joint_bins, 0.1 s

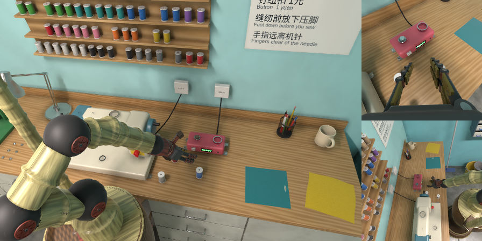R joints -20 -45 96 93 -104 8 -67, 501 130 113, 61 7 -79, 14 -99 2, 51. Torso joints 308. Camera 101 -514 1126, 35 61 -71, 84 -54 -5

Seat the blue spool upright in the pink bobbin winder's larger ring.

125 127 127 134 113 137 151 98 128
